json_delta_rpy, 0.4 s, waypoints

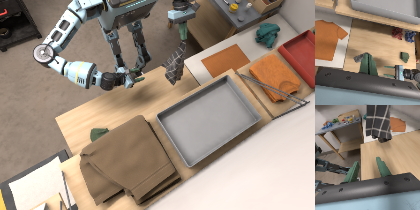R 441 -159 949, -1 90 -45, 100 1 -1, 50. L 493 37 1224, 58 -6 -81, -7 -100 2, 1. Base. Camera 926 -465 1988, -25 27 -93, 52 85 10

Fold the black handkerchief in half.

{"right": {"position": {"x": 1.2, "y": 3.0, "z": -1.0}, "rotation": {"roll": 1.4, "pitch": 0.0, "yaw": 0.0}}, "left": {"position": {"x": 3.3, "y": -4.5, "z": -0.8}, "rotation": {"roll": 0.9, "pitch": 0.7, "yaw": 8.9}}, "base": {"forward": 0.1, "left": -0.1, "turn_left": 0.0}}
